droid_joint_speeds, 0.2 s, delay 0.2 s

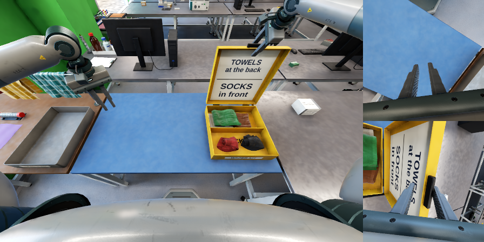R joints 107 48 -100 80 -98 66 -55, 819 -391 483, 54 -1 -84, 84 -1 54, 47. L joints 88 62 -79 120 -87 98 -83, 507 333 377, 0 0 -100, -61 79 0, 24. Torso joints 873. Base. Head 0 54. Camera 128 0 788, 58 0 -81, 0 -100 0

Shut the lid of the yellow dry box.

[0.01, 0.08, -0.01, 0.16, -0.04, 0.01, 0.08, 0.64, 0.00, 0.00, 0.00, 0.00, 0.00, 0.00, 0.00, 0.81, 0.000, 0.000, 0.000, 0.00, 0.00, 0.00]
